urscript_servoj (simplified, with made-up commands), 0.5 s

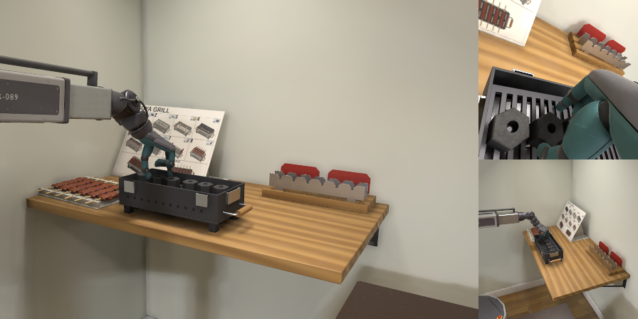R joints 18 84 135 -24 -56 46, 708 -266 114, 0 2 -100, 58 -82 -2, 29, tips 15 15 122, 15 81 123, 6 36 87, -8 31 78, -18 32 70. Torso joints 682. Base. Camera -563 -571 427, 98 6 -20, 6 -100 3
servoj([0.3147, 1.4590, 0.135, -0.4253, -0.9722, 0.7984])
rq_move(176)
set_thumb([0.015, 0.015, 0.122])
set_index([0.015, 0.081, 0.123])
set_middle([0.006, 0.036, 0.087])
set_ring([-0.008, 0.031, 0.078])
set_little([-0.018, 0.032, 0.070])
set_torso([0.682])
set_base([0.000, 0.000, 0.0000])

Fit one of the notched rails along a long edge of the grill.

servoj([0.3233, 1.5023, 0.134, -0.4055, -1.0033, 0.7592])
rq_move(175)
set_ring([-0.008, 0.031, 0.077])
set_little([-0.018, 0.032, 0.071])
set_base([0.000, 0.000, -0.0001])
